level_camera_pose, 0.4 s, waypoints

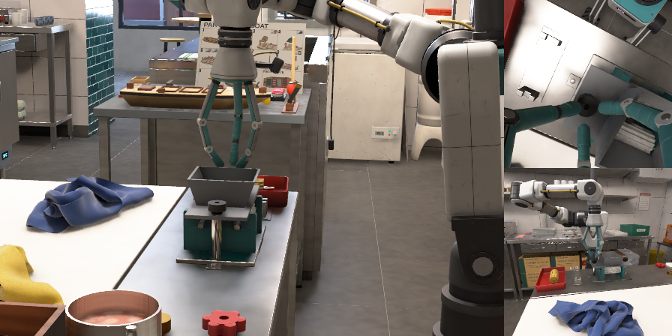R -30 329 1466, -1 100 -1, -17 -1 -99, 23, tips 0 -16 201, 15 12 202, -18 5 202. Base. Camera 1309, 0 23 97, 100 -2 0
R492582616499600499483499401023t500500500i500500500m500500500 B500500500

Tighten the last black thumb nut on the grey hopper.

R500563605482598492524496403055t500480499i516507498m487513498
